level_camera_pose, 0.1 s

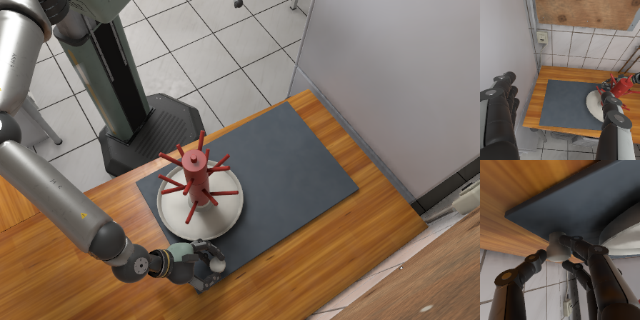R -32 925 157, 68 72 12, -17 0 99, 39, tips 0 -29 146, 23 7 147, 0 27 146, -23 9 147. L 77 533 671, 52 42 -75, -83 1 -56, 126, tips 0 76 145, 23 -74 147, 0 -74 147, -23 -74 147. Base. Camera 1846, 3 90 43, 100 -4 0
R492731289568572512483500599039t500500500i500500500m500500500r500500500 L519633418552542425417501444126t500500500i500500500m500500500r500500500 B500500500

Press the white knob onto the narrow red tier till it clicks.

R492731289568572512483500599025t500515496i500493497m500494499r500493497
